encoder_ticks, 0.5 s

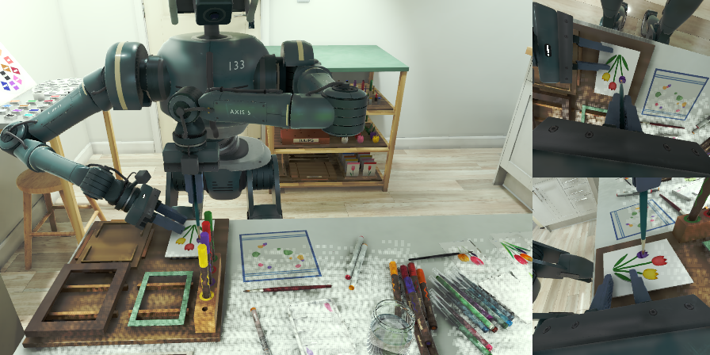R joints 14 63 -47 131 -89 43 -52, 274 -84 38, 0 83 -56, 100 0 0, 30. L joints 93 11 -89 112 93 -90 101, 323 -32 143, 1 -1 -100, 0 100 -1, 7. Torso joints 308. Base. Camera 1084 92 601, -88 4 -48, 4 100 0
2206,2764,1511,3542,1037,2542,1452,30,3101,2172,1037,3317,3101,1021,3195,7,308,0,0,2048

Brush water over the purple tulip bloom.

2207,2761,1507,3538,1029,2548,1459,30,3099,2165,1037,3314,3102,1019,3200,0,308,0,0,2048
